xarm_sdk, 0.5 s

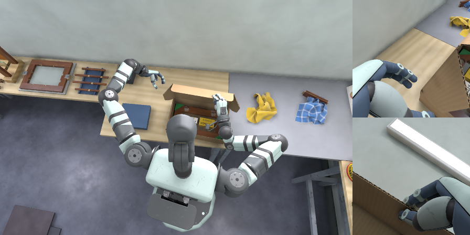R 494 -41 342, 76 49 -43, 48 3 88, 0, tips 13 36 104, 21 45 106, 6 46 104, -9 37 47. L 531 297 266, -47 -55 -69, -88 34 32, 50, tips 12 -8 104, 20 -70 105, 5 -70 105, -8 -33 56. Base. Camera -82 -48 1397, 36 15 -92, 29 -95 -4
right.set_servo_cartesian([494.0, -40.6, 341.7, 116.2, -11.9, 116.9])
right.set_gripper_position(0)
right.move_thumb(13.5, 36.1, 103.8)
right.move_index(21.1, 45.4, 106.3)
right.move_middle(5.7, 45.5, 104.3)
right.move_ring(-8.9, 36.7, 46.8)
left.set_servo_cartesian([531.0, 296.5, 265.9, 154.9, -40.0, -94.3])
left.set_gripper_position(524)
left.move_thumb(12.4, -7.8, 104.1)
left.move_index(20.4, -69.9, 105.4)
left.move_middle(5.5, -70.4, 105.4)
left.move_ring(-8.3, -33.5, 55.7)
base.move(0.0, 0.0, 0.0)

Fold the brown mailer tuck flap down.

right.set_servo_cartesian([506.4, -43.2, 305.4, 101.3, -5.4, 118.9])
right.move_thumb(17.7, 67.4, 85.4)
right.move_index(15.1, 26.2, 97.1)
right.move_middle(3.5, 30.6, 95.6)
right.move_ring(-8.8, 36.6, 47.0)
left.set_servo_cartesian([532.9, 295.3, 265.8, 154.8, -39.9, -94.3])
left.set_gripper_position(529)
left.move_thumb(12.5, -7.9, 104.2)
left.move_middle(5.5, -70.5, 105.5)
left.move_ring(-8.4, -33.6, 55.3)
base.move(0.2, -0.1, 0.0)
